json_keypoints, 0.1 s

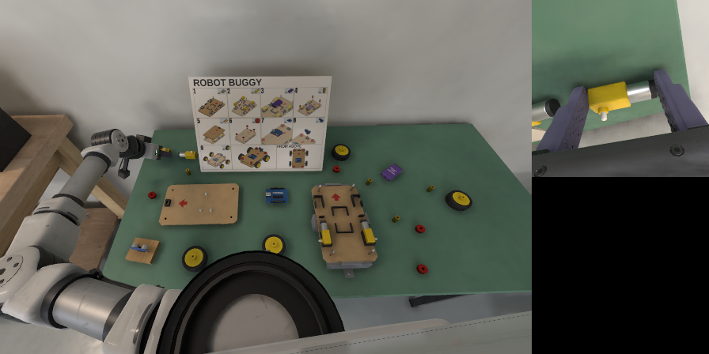R 834 303 17, 54 -18 -82, 32 95 1, 62. Base. Head -7 54. Camera 242 -9 634, 58 -7 -81, -13 -99 0
{"arm": {"points": [769.1, 324.1, 114.9, 821.2, 263.7, 16.3, 847.7, 341.6, 16.8]}, "base": [0.0, 0.0, 0.000], "head": [-0.128, 0.948]}

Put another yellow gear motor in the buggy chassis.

{"arm": {"points": [768.9, 323.1, 131.8, 821.6, 264.1, 33.3, 847.0, 339.2, 33.8]}}
